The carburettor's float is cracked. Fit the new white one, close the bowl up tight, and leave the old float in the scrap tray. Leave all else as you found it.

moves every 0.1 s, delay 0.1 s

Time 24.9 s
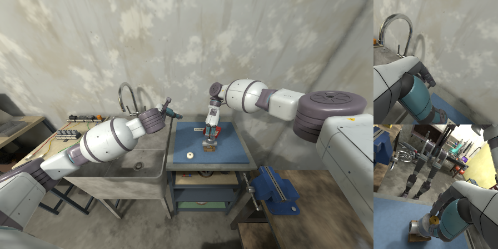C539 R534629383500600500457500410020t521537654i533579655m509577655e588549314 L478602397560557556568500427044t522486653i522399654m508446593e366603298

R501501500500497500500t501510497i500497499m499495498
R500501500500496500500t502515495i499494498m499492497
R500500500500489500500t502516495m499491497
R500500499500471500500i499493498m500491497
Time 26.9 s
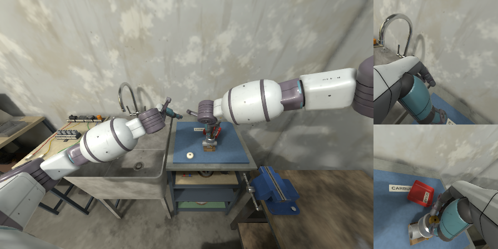C539 R534629383501600500547500588016t522540653i534577654m509575654e609522301 L478602397560557556568500427044t522486653i522399654m508446593e366603298

R501501501501450502500
R501501501501457502500
R500501501500464502500e511489488
R500500502500470502500
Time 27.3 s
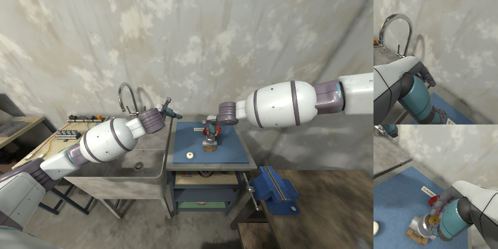C539 R534630383502600500479500598016t522539653i534577654m509575654e617518294 L478602397560557556568500427044t522486653i522399654m508446593e365603298

R500500503500482502500
hold
hold
Rt500515496m499494498
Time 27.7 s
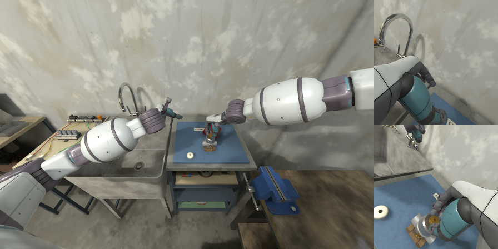C539 R534630383501600501457500591016t522539653i534577654m509575654e618516293 L478603398560557556568500427044t522486653i522399654m508446593e366603298

R500500501t500507498i499497499m500497499
R500499501500502501500t500499500i500501500m501500500e505509499
R499500501500507500500m501500500e510518498
R500500500500514500500m500501500e509522499
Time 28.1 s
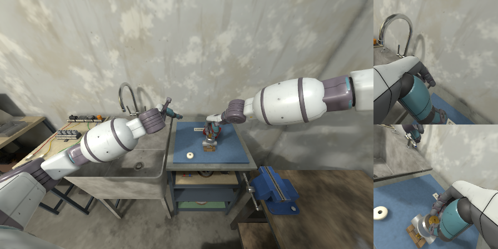C539 R534630383500600500460500592019t521537653i534578654m510576655e620520292 L478603397560557556568500427044t522486653i522399654m508446593e366603298

R500500500500525500500t500501500i500501500e507529501
R500499501500536500500t500500499i500502500m500502500
R499501500500544500500t501497500i500505500m500504500
R498500501500549499500t501496500i500504500
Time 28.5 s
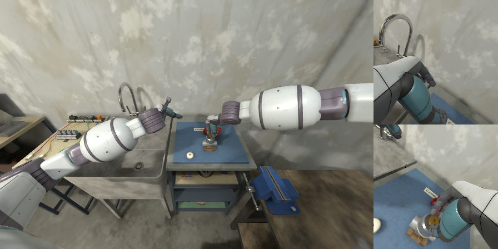C539 R534629383499600500502500600022t521536653i534580654m510578655e619529295 L478602397560557556568500427044t522486653i522399654m508446593e365603298

R497501501499551499500t501497500i500502500
R498500501500552499500
R499500500500552498500m500502500
R499500500499552498500t500501500e451505527
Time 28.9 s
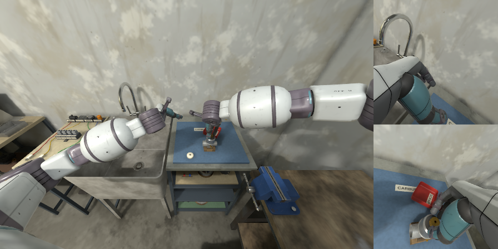C539 R534629383498600501570501571029t522532653i534583654m510581655e604534306 L478602397560557556569500427044t522486653i522399654m508446593e366603298

R499501500498553498500
R498499500499553498500
R499501499498552499500e463519516
R500500500498552499500e464508513
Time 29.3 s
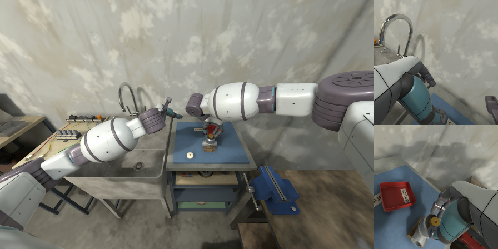C539 R534629383499600501600501510029t522533653i534583654m510583655e591538313 L478602397560557556569500427044t522486653i522399654m508446593e366603298

R500499500499552499500e467503511
R499500500499552499500e471501509
R500500501499552499500e479506506
R500498501499552500500
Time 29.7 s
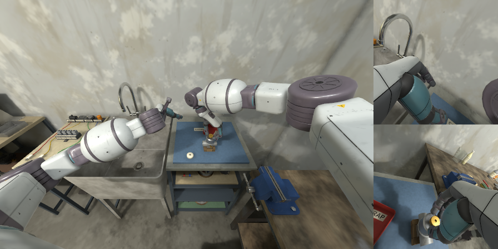C539 R534630383500600501571501430029t522533653i534583654m510583655e576542318 L478603397560557556568500427044t522486653i522399654m508446593e366603298

R501499500498553501500
R502500500498553501500
R502501500499552500500e521512494
R502501500499552500500
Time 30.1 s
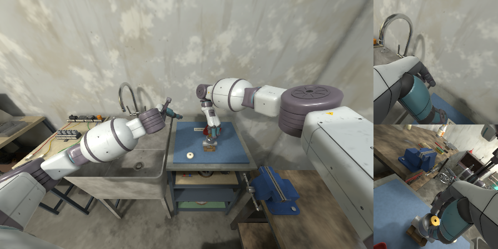C539 R534630383500600501500501400029t522533653i534583654m510583655e581549316 L478603397560557556568500427044t522486653i522399654m508446593e366603298

R501499500499541501500
R501498500500520501500
R499499500500505501500
hold
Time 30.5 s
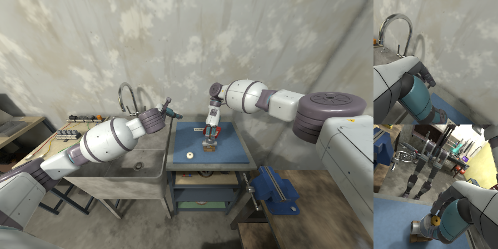C539 R535630383501600501455501410029t522533653i534583654m510583655e588550314 L478602397560557556568500427044t522486653i522399654m508446593e365603298

hold
hold
Rt500501500i500499500m499497500
R501500500500499500500t500505500i500495500m499494500
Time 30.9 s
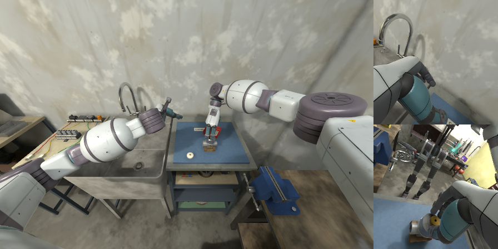C539 R535630383500600500455500410029t522533653i534583654m510583655e589550314 L478602397560557556568500427044t522486653i522399654m508446593e366603298

hold
R500500500500498500500t499504500i500495500m500498499
Rt499504500i500495500m500500499
R500500501500498500500t499499500i500495500
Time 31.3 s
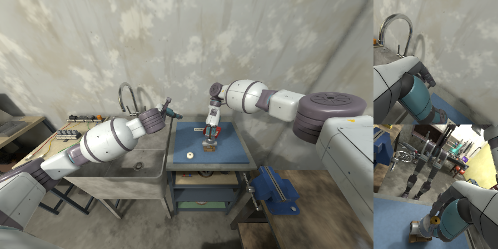C539 R535630383500600500458500409020t522538653i534577655m509579655e588550314 L478602397560557556568500427044t522486653i522399654m508446593e366603298

R500500500500496500500t500502499i499499499m500498499
R500500500500491500500t501508498i499497499m500495499
R499501500501475500500t501513497i499496498m500494498
R498501501501457500500t501511497
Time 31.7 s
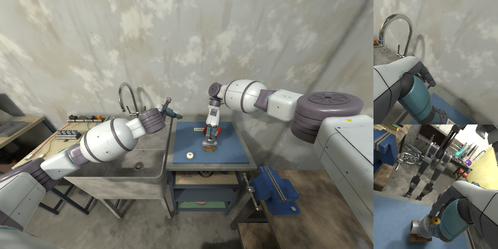C539 R535630383500600500469500405018t522539653i534576655m509578654e584550315 L478602397560557556568500427044t522486653i522399654m508446593e366603298

R497500500500449500500t500511497i499495498m500494498e471487509
R498500500500448499500t500512497i499494499m500493498
R499500499501447499500t499514496i499493498
R499500499501447499500t499515495m500492497
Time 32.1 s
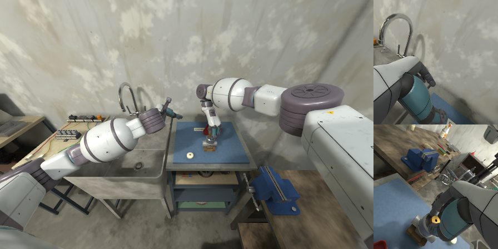C539 R535630383499600500542501409016t523540653i534575654m509577654e576543318 L478602397560557556568499427044t522486653i522399654m508446593e366603298

R499501499501447499500
R499501499501448499500e511473495
R499501499501448500500
R500501500501447500500
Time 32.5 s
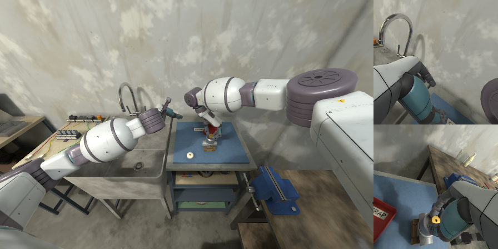C539 R534629384500600500594500466016t523540653i534574654m509577654e580533316 L478602397560557556568500427044t522486653i522399654m508446593e366603298

R500500499501447500500
R501500499501447500500e532474484
R501501500501448501500
R501500500501448501500
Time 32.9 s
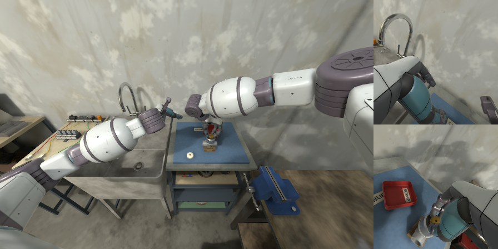C539 R534629384501600500590499543016t523539653i534574654m509577654e592523310 L478602397560557556568500427044t522486653i522399654m508446593e366603298

R502500500501447501500e543486475
R502500500501447502500
R502501500501447502500e543493472
R502501500501449502500
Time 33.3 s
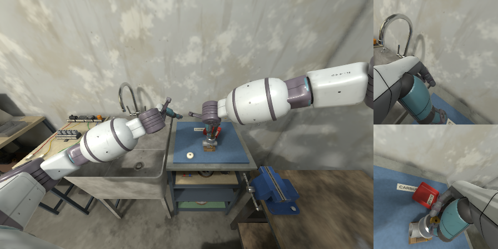C539 R534630384501600500533500594016t523539653i534574654m509577654e609518300 L478602398560557556568500427044t522486653i522399654m508446593e366603298

R502500501501455502500
R501501501500461502500e513489487
R501501501500466501500
R500500501500480501500
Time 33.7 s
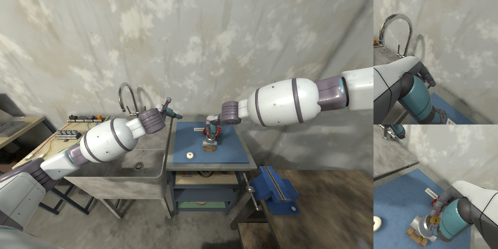C539 R534630383501600500475500597016t523539653i534574654m509577654e615515295 L478602397560557556568500427044t522486653i522399654m508446593e365603298

R501500502500493501500
Rt498515496i499495499
R501501500500500501500
R501501500
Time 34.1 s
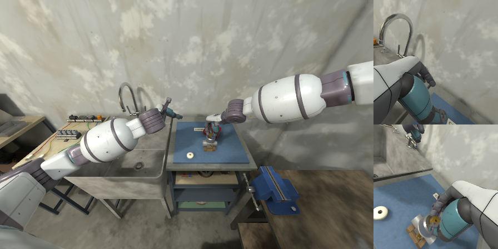C539 R534630383501600500458500591016t523540653i534575654m509577654e615512294 L478603397560557556568500427044t522486653i522399654m508446593e366603298

Rt498511497i499496498m500495498
R500500501500501500500t500504499i500499499m500498499
R500500500500502500500t500499500i500501500m500500499e506508498
R500500500500507500500m500500499e512518497
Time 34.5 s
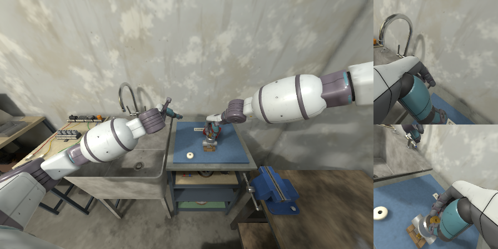C539 R534630383500600500459500591017t522539653i534575654m509578654e615512294 L478603398560557556568500427044t522486653i522399654m508446593e366603298

R500500500500513500500t500499500i500501500m500501500e515528497
R500500500500525500500i500501500e511531500
R501499501500536500500t500498500i500503500m500503501
R499501500500543500500t500496499i500504500m500503500
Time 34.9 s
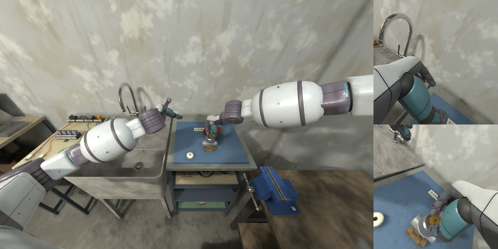C539 R534629383500600500479500598021t522537653i535577654m509579654e620522293 L478602397560557556568500427044t522486653i522399654m508446593e366603298

R498501500500548499500
R498501500500551499500e462505527
R498500500500552499500i499500500
R498500500499552498500t501501500i500499500
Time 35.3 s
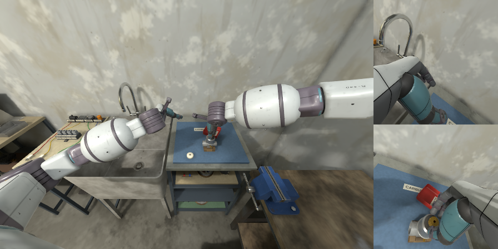C539 R535630384498600500547500588028t522533652i535581654m509582654e610528301 L478603398560557556568500427044t522486653i522399654m508446593e366603298

R498501500498552498500e454511526
R498501500498552498500e454508523
R498500500499552498500
R498499500499551499500
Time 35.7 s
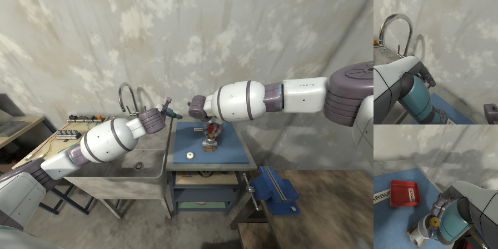C539 R534629383499600501598501519027t523533652i534580654m509582654e589534313 L478602397560557556569500427044t522486653i522399654m508446593e366603298

R499501500498551499500i500502500
R500501500498552499500t499501501i499502500m500501500e469513511
R500501500498552500500t499500501e474508508
R499499501499552500500
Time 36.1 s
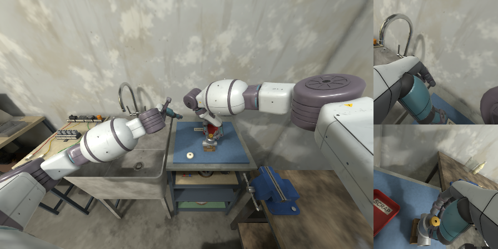C539 R534629383500600501583501445028t522534653i534582654m509582654e578540317 L478602397560557556568500427044t522486653i522399654m508446593e366603298

R500500500499552500500i500501500
R501501500499552500500
R501500501499552500500
R501501501499552501500
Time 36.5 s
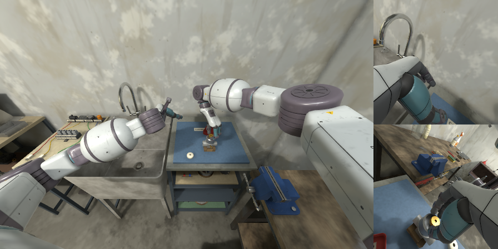C539 R535629383501600501520501402029t522533653i534583654m509583654e579549317 L478602397560557556568500427044t522486653i522399654m508446593e366603298

R501500501500552501500
R501500500500540501500e530504489
R500499500499519502500
R499499500500505502500
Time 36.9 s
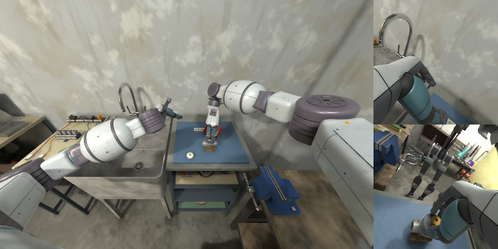C539 R535630383501600500457501410029t522533653i534583654m509583654e588552314 L478602398560557556568500427044t522486653i522399654m508446593e365603298

hold
R500500501500500500500
R500500501t499504500i500497500m500497500
R500500500500499500500t499505500i500496500m500496500
